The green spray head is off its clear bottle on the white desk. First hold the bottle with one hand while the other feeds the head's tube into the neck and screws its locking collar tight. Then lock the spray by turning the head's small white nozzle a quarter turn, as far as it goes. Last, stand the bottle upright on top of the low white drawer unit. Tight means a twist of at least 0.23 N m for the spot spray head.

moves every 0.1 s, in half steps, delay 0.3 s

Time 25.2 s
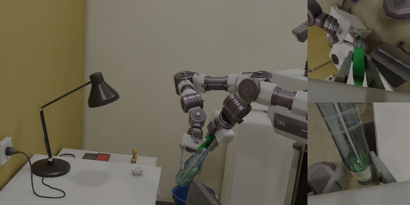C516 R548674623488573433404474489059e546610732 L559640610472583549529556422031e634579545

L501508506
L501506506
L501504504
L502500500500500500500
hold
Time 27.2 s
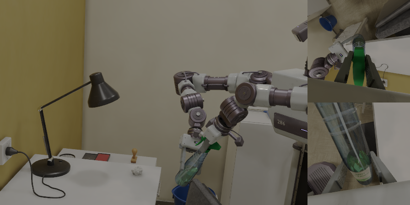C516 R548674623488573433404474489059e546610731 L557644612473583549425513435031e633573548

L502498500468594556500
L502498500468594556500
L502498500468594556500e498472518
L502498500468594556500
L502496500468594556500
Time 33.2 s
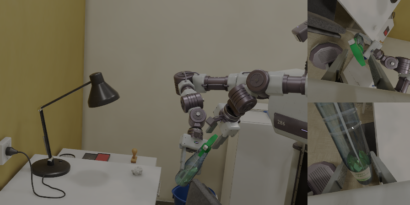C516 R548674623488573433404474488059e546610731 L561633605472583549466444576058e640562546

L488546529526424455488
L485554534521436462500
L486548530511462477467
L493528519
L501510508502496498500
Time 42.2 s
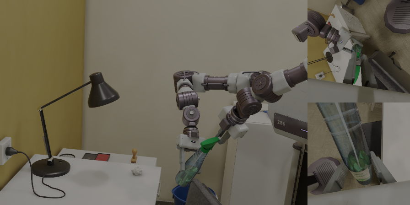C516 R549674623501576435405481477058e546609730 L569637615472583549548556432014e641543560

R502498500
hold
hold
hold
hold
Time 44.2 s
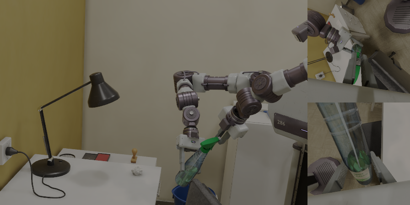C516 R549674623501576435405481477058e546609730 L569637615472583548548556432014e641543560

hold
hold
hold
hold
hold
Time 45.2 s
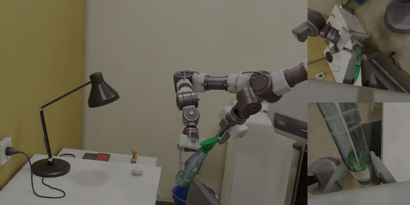C516 R549674623501576435405481477058e546609730 L569637615472583548548556432014e641543560

hold
hold
hold
hold
hold
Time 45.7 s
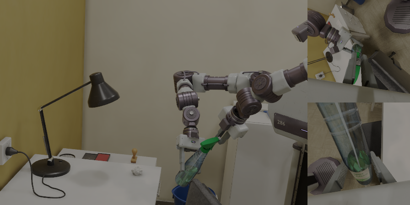C516 R549674623501576435405481477058e546609730 L569637615472583549548556432014e641543560

R504498501499500496500 L502492502510496501500
R504496501495500491500 L497486508520492503500
R504496499494502487500 L488480511527490506500
R504494497490502485500 L482476514531494510500
R504494497487504480500 L476472517535494513500
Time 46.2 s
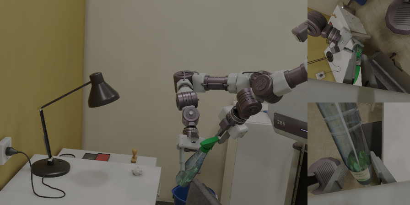C516 R549674623503575434404484476058e546609731 L568636616470580553549560437014e642545557

R504494499485504478500 L469470520538494515500e500564454
R504492499485506474500 L465468524544492516500e496576455
R506492499485506474500 L463468523546492516500
R506492497483508474500 L463472521546490516500
R505490495483508474500 L463474521546490518500
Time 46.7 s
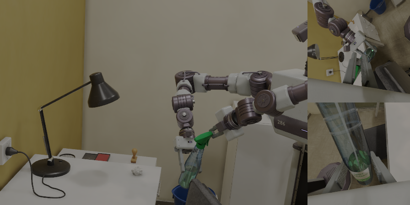C516 R550674622513568427402496479058e548610734 L562631620461560570545579458013e643555548

R504492497485508474500 L463478521544488516500
R504490497485508474500 L465480520542488516500
R504490499487508476500 L469484520537490513500
R502490498489508480500 L474486517533490512500
R502492498490506483500 L480490513527492510500
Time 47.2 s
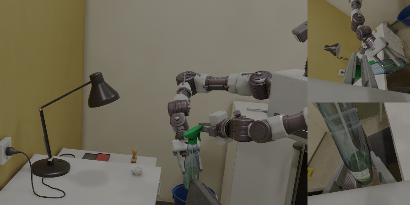C516 R551672621523554419403516483058e550612737 L551625625448523582534594496013e641578540

R502494498494504487500 L485494510521492507500
R502494498495502491500 L493494505514496504500
hold
hold
L506498503500500500500
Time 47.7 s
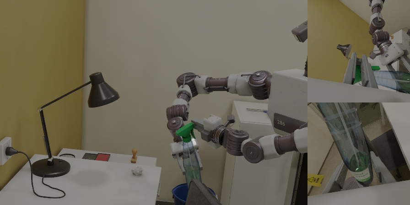C516 R551671621526543414405528486058e551614739 L544622629441499581525595520013e637597540

hold
hold
hold
hold
hold
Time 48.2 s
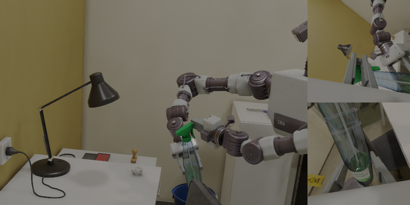C516 R551671621526543413405528486058e552614739 L544622629440498580525595521013e637598540

hold
hold
hold
hold
hold
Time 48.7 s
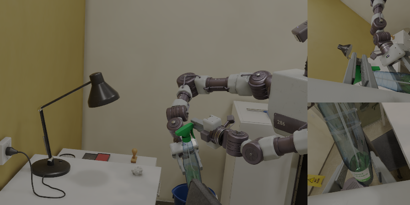C516 R551671621526543413405528486058e552614739 L544622629441498580525595521013e637598541

hold
hold
hold
hold
hold
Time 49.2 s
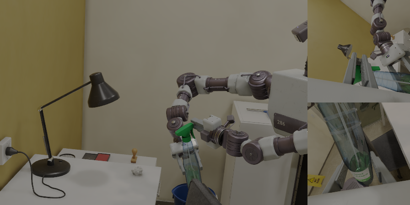C516 R551671621526543413405528486058e552614739 L544622629441498580525595521013e637598541

hold
hold
hold
hold
hold
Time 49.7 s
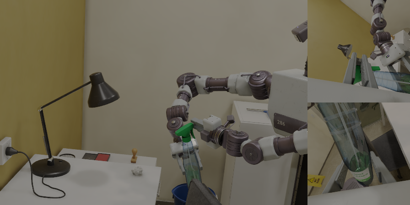C516 R551671621526543413405528486058e552614739 L544622629441498580525595521013e637598541

hold
hold
hold
hold
hold
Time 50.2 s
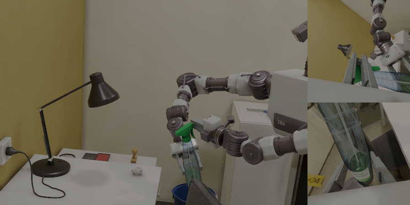C516 R551671621526543413405528486058e552614739 L544622629441498580525595521013e637598541

hold
hold
hold
hold
hold
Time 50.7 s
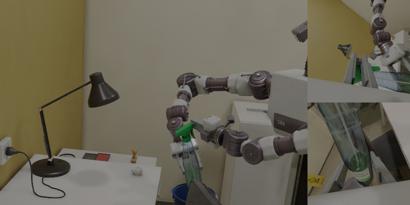C516 R551671621526543413405528486058e552614739 L544622629441498580525595521013e637598541

hold
hold
hold
hold
hold
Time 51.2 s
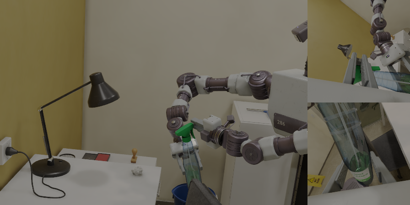C516 R551671621526543413405528486058e552614739 L544622629441498580525595521013e637598541

hold
hold
hold
hold
hold
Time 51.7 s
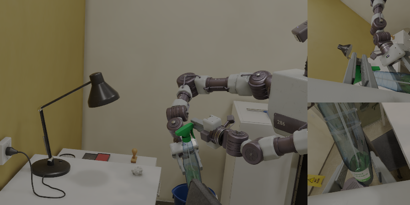C516 R551671621526543413405528486058e552614739 L544622629441498580525595521013e637598541

hold
hold
hold
hold
hold
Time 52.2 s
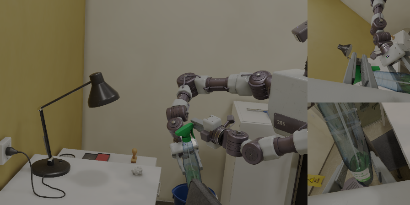C516 R551671621526543413405528486058e552614739 L544622629441498580525595521013e637598541

hold
hold
hold
hold
hold
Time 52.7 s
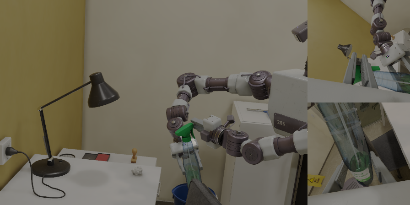C516 R551671621526543413405528486058e552614739 L544622629441498580525595521013e637598541

hold
L504498501502500500520
hold
hold
L504498499
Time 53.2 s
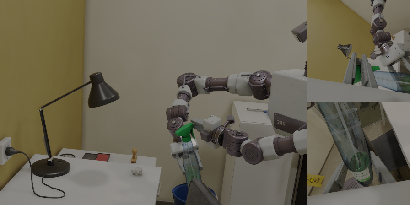C516 R551671621526543413405528486058e552614739 L544622629441498580525595521016e637598541

hold
L512498489
R502496500500502500500 L522498475500500502504
R491496519504508501500 L534498454e532490474
R474496545508516503500 L547496438500500500512e547486464
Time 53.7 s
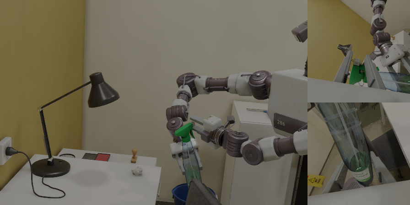C516 R551671621526543413405529486058e552614739 L545622628441497580525594522033e637599540

R453494578513526508500 L550490426
R438494603517532510500 L550490426500502500508
R426494617521538511500 L541488433
R426494619521540511500 L531490448
R423494621521542511500 L518494468500500500500
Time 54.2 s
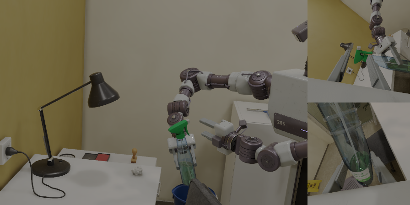C516 R542671635509551414403525505058e558606749 L555621613440497580525595521050e651595531

R423496621521544511500 L510498487
R419500624519550511500e548466535
R417502622517554510500
R413504624517562510500
R413508624517568510500
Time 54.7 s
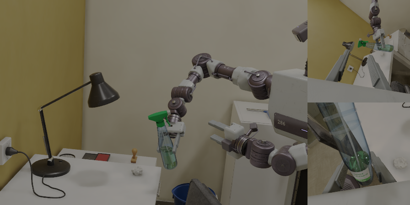C516 R523670663477564426409514540058e569593761 L559620605441497580525595521050e657595528

R414512618513574510500
R416518612509576509500
R421524610507576511500
R424528613504576515500
R429534620504572519500
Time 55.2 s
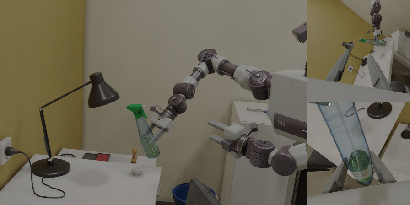C516 R498674697435567466452499588058e576589765 L559620605441497580525595521050e657595528

R435540620503564521500
R443546624503554523500
R450550620501548524500
R454552621502542527500
R458554619502538529500
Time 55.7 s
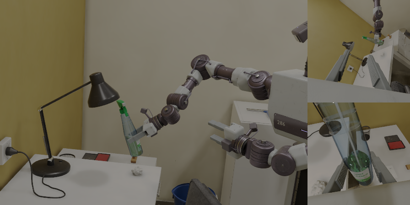C516 R481682724418557508506494600058e569595761 L559620606441497580525595521050e657595528

R462556618502534529500e462578449
R463558612502532527500
R467560584503526521500
R478574558502518512500
R484580530
